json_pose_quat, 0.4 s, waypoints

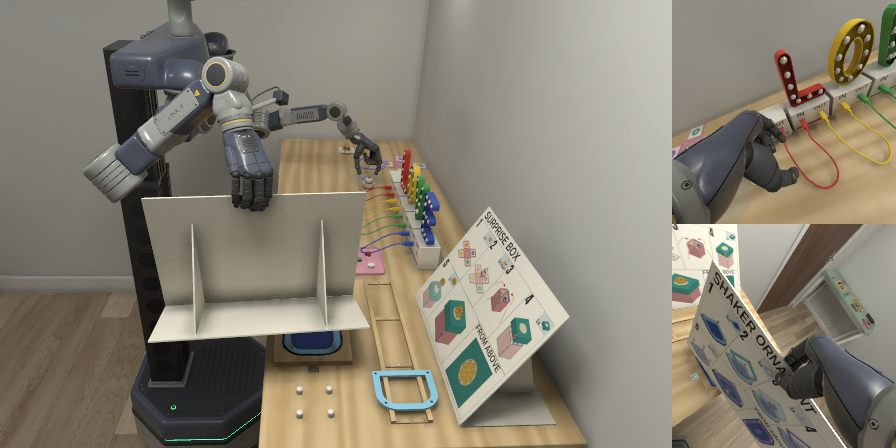R 265 -565 1223, -5 9 -99, 46 -88 -11, 0, tips 17 46 122, 20 59 125, 5 53 124, -12 48 119, -28 54 110. L 586 225 963, 0 -35 -94, -100 0 0, 27, tips 15 -17 124, 15 -76 125, 6 -43 75, -10 -41 66, -21 -39 59. Base. Camera 350 -1471 1667, 7 88 -47, 100 -6 4
{"right": {"position": [0.265, -0.565, 1.223], "rotation": [0.051, -0.970, -0.238, 0.014], "gripper": 0.000, "thumb": [0.017, 0.046, 0.122], "index": [0.020, 0.059, 0.125], "middle": [0.005, 0.053, 0.124], "ring": [-0.012, 0.048, 0.119], "little": [-0.028, 0.054, 0.110]}, "left": {"position": [0.586, 0.225, 0.963], "rotation": [0.125, 0.698, -0.695, 0.123], "gripper": 0.027, "thumb": [0.015, -0.017, 0.124], "index": [0.015, -0.076, 0.125], "middle": [0.006, -0.043, 0.075], "ring": [-0.010, -0.041, 0.066], "little": [-0.021, -0.039, 0.059]}, "base": [0.000, 0.000, 0.000]}

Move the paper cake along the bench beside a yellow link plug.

{"right": {"position": [0.265, -0.566, 1.223], "rotation": [0.052, -0.970, -0.238, 0.014], "thumb": [0.011, 0.076, 0.104], "index": [0.020, 0.032, 0.112], "middle": [0.005, 0.045, 0.120], "ring": [-0.011, 0.043, 0.117], "little": [-0.027, 0.053, 0.110]}, "left": {"position": [0.586, 0.224, 0.963], "rotation": [0.125, 0.698, -0.695, 0.122]}, "base": [-0.002, 0.075, 0.000]}
